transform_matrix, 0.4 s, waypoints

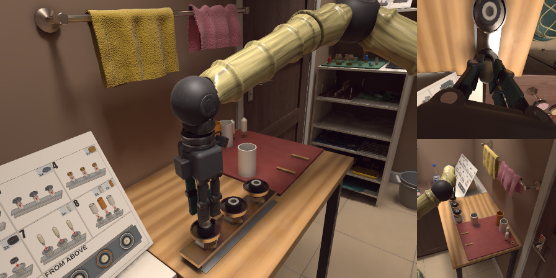R 715 180 952, 0 0 -100, -92 40 0, 22. Camera 444 556 1315, 50 -76 -41, -85 -53 -6
matrix: -0.397 -0.918 -0.001 0.715 -0.918 0.397 -0.002 0.180 0.002 0.001 -1.000 0.952; gripper: 0.022

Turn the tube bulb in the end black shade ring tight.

matrix: -0.963 -0.270 0.004 0.716 -0.270 0.963 -0.008 0.180 -0.002 -0.009 -1.000 0.953; gripper: 0.012
